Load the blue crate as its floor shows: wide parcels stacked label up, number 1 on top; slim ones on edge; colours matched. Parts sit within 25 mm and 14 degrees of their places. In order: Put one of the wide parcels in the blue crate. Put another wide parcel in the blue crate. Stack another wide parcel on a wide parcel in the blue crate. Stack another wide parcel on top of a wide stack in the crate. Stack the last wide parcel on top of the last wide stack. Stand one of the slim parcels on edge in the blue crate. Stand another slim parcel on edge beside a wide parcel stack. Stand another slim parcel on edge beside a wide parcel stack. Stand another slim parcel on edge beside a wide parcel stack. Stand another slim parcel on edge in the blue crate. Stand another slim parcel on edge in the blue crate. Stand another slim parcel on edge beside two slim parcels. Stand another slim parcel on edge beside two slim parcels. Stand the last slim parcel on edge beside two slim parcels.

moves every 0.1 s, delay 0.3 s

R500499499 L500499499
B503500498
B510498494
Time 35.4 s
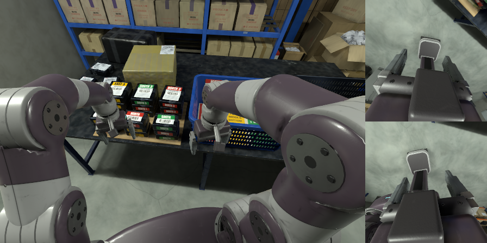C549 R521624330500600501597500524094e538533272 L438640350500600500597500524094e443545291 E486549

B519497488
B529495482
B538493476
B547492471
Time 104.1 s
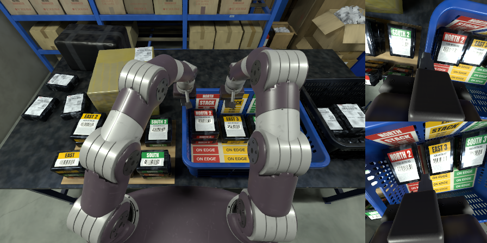C555 R548656385506598517600493500000e545557321 L496657386495598521600505499000e476562320 E500555

R444501496501500498500 L449501495
R445501495501500498500 L450501495
R445501496502500497500 L450501495
R446502497502500497500 L451502495
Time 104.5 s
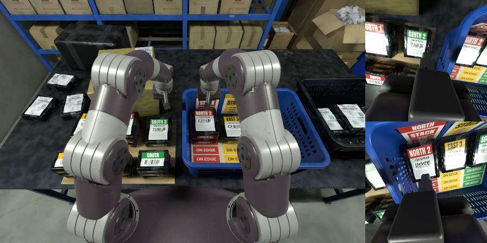C555 R524657384511598518599489500000e532559320 L475658384495598521600505499000e465558318 E500555

R450504497501500498500 L454504495
R456509497501500498500 L459509496
R469526498 L471526497
R482544498 L484543498
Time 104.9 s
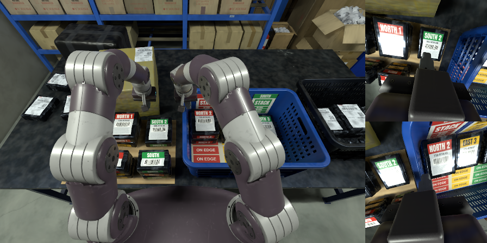C555 R502658383516597520599484499000e518564320 L454659383496598520600505499000e455556318 E500555

R491554499500499500500 L491553499
R494555499 L494555500
R496555498501500500500 L496555499
R499552498 L499551499
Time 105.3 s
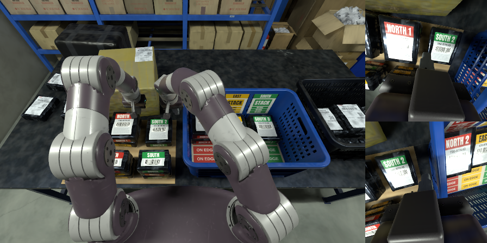C555 R491674383518596520598482499000e510577324 L445675383495598520600505499000e450565325 E500555

R501543498 L501542499
R502530499 L502530499
R502516499 L502516499
hold
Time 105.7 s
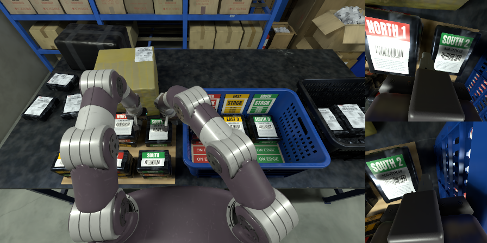C555 R490696382518596520598481499000e506593327 L443696382495598520600505499000e448581332 E500555

hold
hold
hold
hold
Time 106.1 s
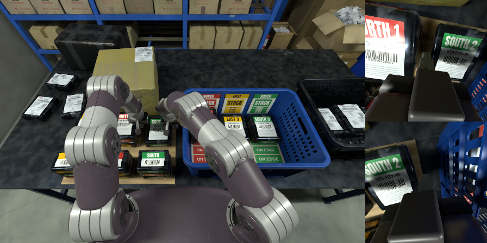C555 R490700382518596521598482499000e506597328 L443701382495598520600505499000e448584333 E500555

R502499499 L502499499
R503499499 L503499500
hold
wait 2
R498511499500498501500 L499510498501499500500
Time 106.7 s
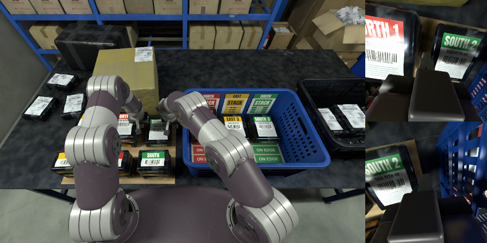C555 R490700382518596521598482499000e506596328 L444701383495598520600505499000e449584334 E500555

R496523499500497501500 L498521498501498500500
R496526499 L500525498
R496521499 L503521499
R495512498 L507512498
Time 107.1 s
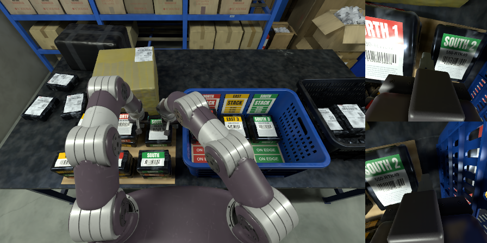C555 R490704383517596521598483501000e506601329 L444704383495598521600505500000e448588335 E500555

R494503498 L508502499
R496499499 L506498499
R499499499
hold
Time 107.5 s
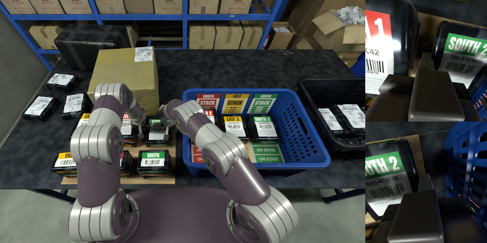C555 R487711382517596521598483502000e504607328 L445712382495598521600505501000e449593335 E500555

hold
R499499500 L503499499
R497499500 L504499499
L504499499
L504499499
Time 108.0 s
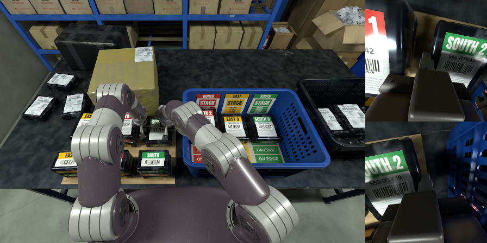C555 R486711382517596521598482502000e504608328 L446711382495598521600505501000e450593336 E500555

hold
hold
R498483494 L505484493
R498466489 L506467488
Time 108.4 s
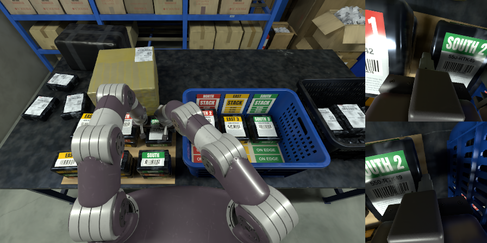C555 R486711382517596521598482501000e504608328 L446711383494598521600506502000e450594336 E500555

R499450490 L509452488
R501444492 L512445490
R503440496 L514442494
R504440499 L516442498
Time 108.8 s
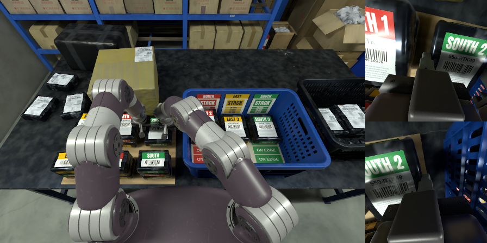C555 R487700379517596521598482501000e504595326 L447700379494598521600506501000e451582331 E500555

R505440501 L518442499
R507441501 L520442499
R509441500 L522443498
R512442499 L525444498
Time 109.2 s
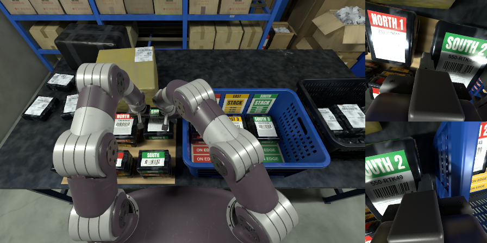C555 R490676378518596521598482501000e509576321 L451676379493597521600507502000e454564322 E500555

R520448499 L532450498
R530458500 L542459498
R541475500 L553476499
R549489499500501502500 L561491499500502497500
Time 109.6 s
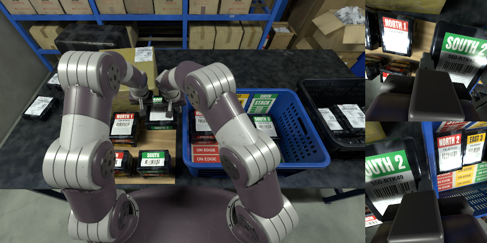C555 R498654378518596521598482502000e517561315 L459654379492597521600507502000e458552313 E500555

R552497498e527485499 L565498499e515504501
R552499498e514492500 L565499499e529507504
R552502499 L564501499
R551507499 L564507499
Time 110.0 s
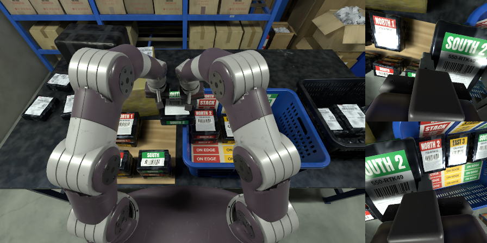C555 R519649378517596521598482501000e529553313 L480649378493598520600507501000e467552311 E500555

R548515500500501501500 L561515501
R544524501 L557524503
R539533502 L551532504
R535539502 L546537505
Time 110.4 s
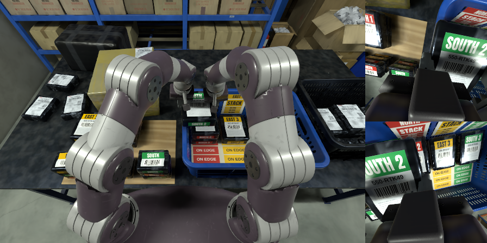C555 R543653378517596521598482501000e540552314 L503653379492598520600508501000e480559315 E500555

R532541503 L544540505501501497500
R530540502 L542538504
R524532501 L536530503
R516522500 L528521502
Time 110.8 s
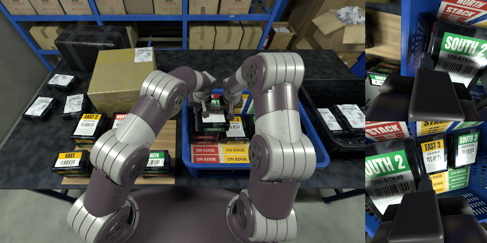C555 R560669380517596520598482500000e549561322 L521670380492598520600508500000e491576320 E500555

R505511498 L517509501
hold
hold
hold
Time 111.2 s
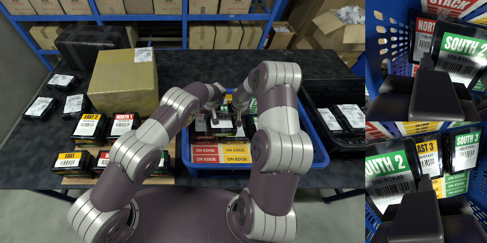C555 R569680381518596520598482500000e554569327 L530681381492598520600508500000e497588322 E500555

hold
B500499500
B500493500
B500481500
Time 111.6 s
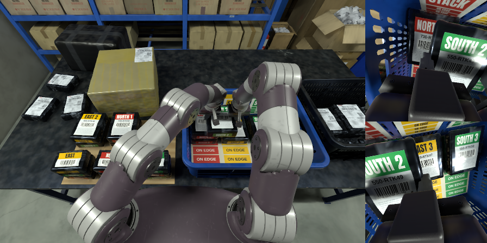C555 R570680381518596521598482499000e554569327 L530681381493598520600508500000e498588322 E500555

B500468500
B500457500
B500448500
R498500498 B500443501
